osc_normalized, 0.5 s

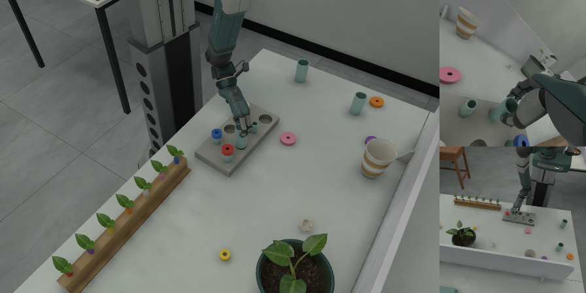R 417 -132 102, 13 -4 -99, 91 -40 13, 31, tips 15 24 124, 24 70 126, 6 70 125. Base. Camera 918 -742 938, -45 46 -76, 72 70 0

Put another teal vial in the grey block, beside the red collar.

[0.047, -0.019, -0.088, 0.071, 0.151, -0.004, 0.65, -0.011, -0.004, 0.004, 0.000, 0.000, 0.000, 0.000, 0.000, 0.000, 0.000, 0.000, 0.000]
